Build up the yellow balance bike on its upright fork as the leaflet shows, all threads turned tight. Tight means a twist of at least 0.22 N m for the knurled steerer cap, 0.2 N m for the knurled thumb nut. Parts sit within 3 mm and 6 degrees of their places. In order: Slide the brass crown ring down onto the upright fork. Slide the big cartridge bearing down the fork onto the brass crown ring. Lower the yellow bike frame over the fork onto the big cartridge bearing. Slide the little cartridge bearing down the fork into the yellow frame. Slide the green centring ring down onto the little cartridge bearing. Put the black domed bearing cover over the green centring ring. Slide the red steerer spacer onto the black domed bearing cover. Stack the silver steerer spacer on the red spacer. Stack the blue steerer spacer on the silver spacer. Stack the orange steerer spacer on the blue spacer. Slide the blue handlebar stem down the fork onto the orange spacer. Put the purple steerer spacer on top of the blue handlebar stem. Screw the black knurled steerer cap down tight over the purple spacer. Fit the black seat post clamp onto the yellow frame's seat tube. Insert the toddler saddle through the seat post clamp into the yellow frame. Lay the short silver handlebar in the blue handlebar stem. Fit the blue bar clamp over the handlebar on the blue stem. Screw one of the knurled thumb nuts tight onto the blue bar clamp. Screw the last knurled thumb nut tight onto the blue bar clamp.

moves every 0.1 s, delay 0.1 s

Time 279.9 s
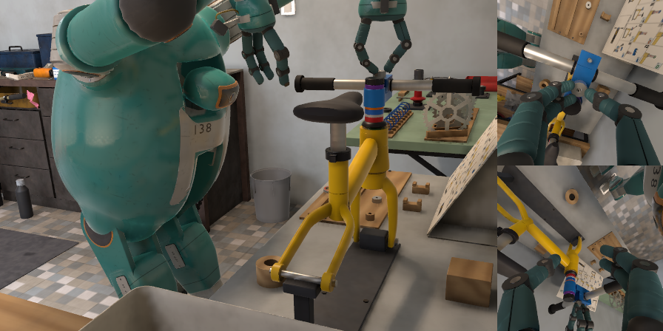C517 R509535493525596512457500590058t500462645i512537647m488537647e471502419 L564537513499600500597501476012t500515644i512484646m488487646e555478587

L502502500500555500500m500502499
L502502500500556500500
L502502500499556499500e503507501
L502502500499556499500t500499500i500506498
L502502500499556499500
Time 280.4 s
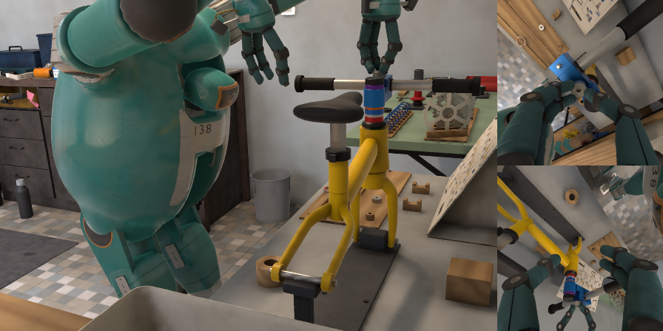C517 R509535494525596512457500590058t500462645i512537647m488537647e472502419 L563537513499600500528500404012t500514644i512484647m488487646e557482588

L502502499500555500500
L502502499500556500500
L502502499499556500500i500504499e503507501
L501502499499555499500
L501502499499556499500
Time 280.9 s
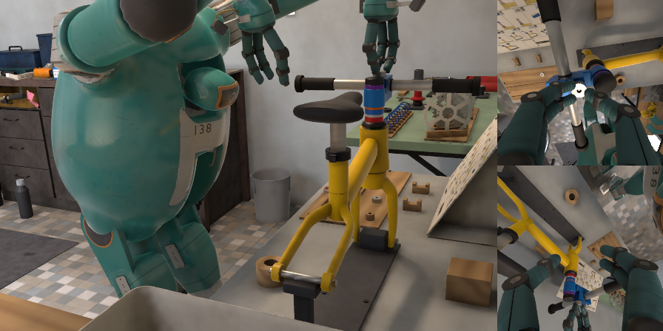C517 R509535494525596512457500590058t500462645i512537647m488537647e472502419 L563537514499600501431500428012t500515644i512485646m488487646e559487588

L501502499499556500500
L501502499499556500500e502507500
L501502499500555500500
L501502499500556500500t500497499
L501503500499556500500
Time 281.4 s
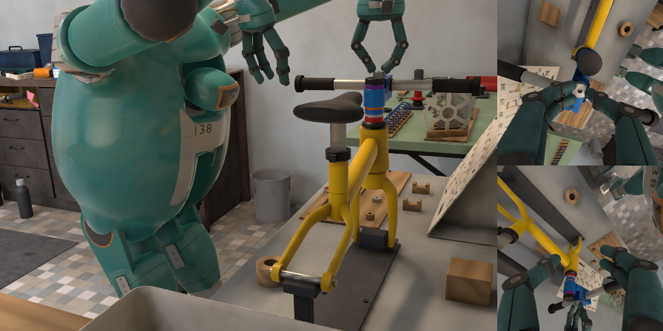C517 R509534494525596512457500590058t500462645i512537647m488537647e472502419 L563537514500600500403500523011t500515645i512487646m488488645e560491587

L501502500499556500500t500499500i500501500m500501500e502506501
L501502500500552500500t500501500i500499500m500499500
L501502500500532500500t500502500i500497500m500497500
L501502500500512500500t500504500i500496500m500496500
Lt500505500i500495500m500495500
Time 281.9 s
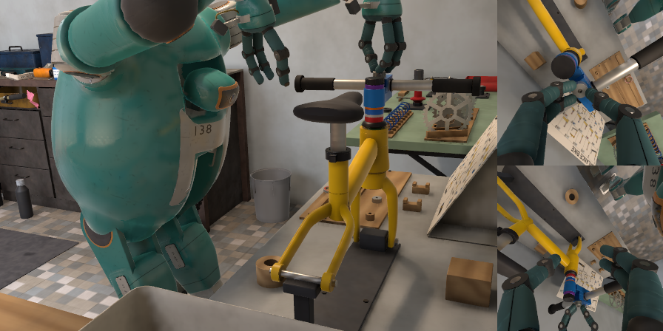C517 R509535493525596512457500590058t500462645i512537647m488537647e472502419 L564537514499600500457500590013t500517645i512486646m488487645e561494587

Li500496500
Lt500503500
Lt500501500i500498500m500497500
L500500500500493500500i500498501m500497501
L500500500500480500500t500500501i500498501m500497501
